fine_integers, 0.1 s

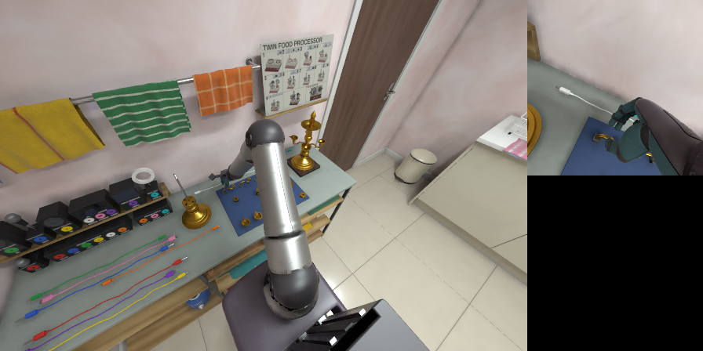R 657 -26 893, 2 17 -98, 99 -12 0, 22, tips 15 28 124, 24 66 125, 6 65 125, -10 40 66, -21 39 60. Base. Camera 11 112 1655, 58 -35 -74, -52 -86 0
65678,-2602,89255,-22560,-20078,-1986,2238,1502,2792,12420,2359,6550,12513,612,6512,12502,-999,4014,6597,-2128,3875,5988,0,0,0

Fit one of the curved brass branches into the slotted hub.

65627,-2609,88480,-22374,-20264,-1955,2224,1522,2832,12399,2361,6570,12518,622,6524,12543,-1002,4017,6559,-2094,3924,5977,-7,2,0
